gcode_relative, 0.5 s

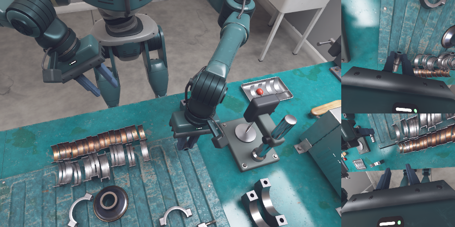R 462 -118 1113, 14 41 -90, -2 -91 -41, 41. L 613 56 989, 8 -17 -98, -3 -99 17, 20. Camera 853 -84 1541, -52 20 -83, 29 96 4

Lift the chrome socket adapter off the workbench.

T1 G91 G1 X5.8 Y42.1 Z-29.4 A19.5 B-5.5 C-3.4 S31.4
T2 G91 G1 X-41.6 Y-19.1 Z30.5 A-11.6 B-0.3 C1.7 S0.0
